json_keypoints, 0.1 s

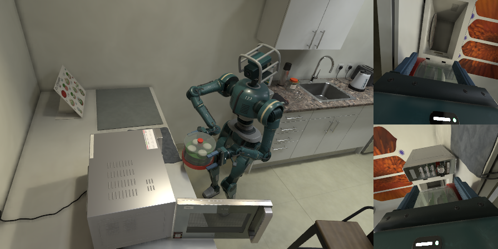R 529 3 1051, 99 -9 -11, -11 -6 -99, 88. L 539 224 1051, 99 -7 -11, 11 -6 99, 89. Base. Camera 1314 928 2056, -51 -63 -59, -82 56 11
{"right": {"points": [410.4, 13.7, 1063.7, 535.5, 6.6, 1104.4, 523.1, -0.1, 996.9]}, "left": {"points": [420.5, 232.1, 1064.8, 545.4, 221.1, 1104.9, 533.4, 227.1, 997.2]}, "base": [0.0, 0.0, 0.000]}

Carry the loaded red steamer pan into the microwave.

{"right": {"points": [406.4, 24.8, 1068.3, 531.4, 21.8, 1109.2, 519.9, 18.1, 1002.2]}, "left": {"points": [419.2, 220.4, 1067.4, 543.2, 206.4, 1109.0, 532.5, 209.0, 1001.6]}, "base": [4.4, 6.6, -0.004]}
